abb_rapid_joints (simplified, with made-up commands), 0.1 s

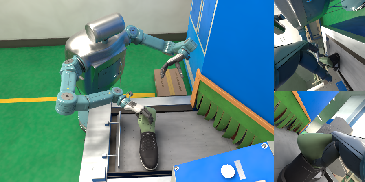R joints 124 44 -118 127 3 -76 110, 652 -151 128, 66 4 -75, 75 2 66, 53, tips 9 10 124, 23 77 125, 6 78 126. L joints 73 40 -21 98 114 -87 -114, 581 156 200, 56 -67 -50, 77 64 0, 96, tips 15 12 123, 21 -106 124, 4 -106 125. Torso joints 89. Camera 1135 -699 1135, -49 49 -73, 73 69 -3
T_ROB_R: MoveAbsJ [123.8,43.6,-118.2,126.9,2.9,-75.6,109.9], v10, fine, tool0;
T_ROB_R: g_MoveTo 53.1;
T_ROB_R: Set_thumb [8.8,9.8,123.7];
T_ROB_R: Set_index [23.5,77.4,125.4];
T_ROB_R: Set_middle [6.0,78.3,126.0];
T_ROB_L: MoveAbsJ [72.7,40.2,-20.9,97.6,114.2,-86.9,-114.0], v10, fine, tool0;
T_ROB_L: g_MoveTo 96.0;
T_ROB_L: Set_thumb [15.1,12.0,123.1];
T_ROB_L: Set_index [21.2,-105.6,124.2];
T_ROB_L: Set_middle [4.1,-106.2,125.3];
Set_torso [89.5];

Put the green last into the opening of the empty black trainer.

T_ROB_R: MoveAbsJ [125.0,45.3,-119.1,125.9,2.4,-70.7,107.4], v80, fine, tool0;
T_ROB_R: g_MoveTo 38.2;
T_ROB_R: Set_thumb [12.6,59.0,108.9];
T_ROB_R: Set_index [21.2,50.8,117.5];
T_ROB_R: Set_middle [5.0,65.3,122.0];
T_ROB_L: MoveAbsJ [72.8,40.1,-21.0,97.5,114.1,-86.9,-114.0], v10, fine, tool0;
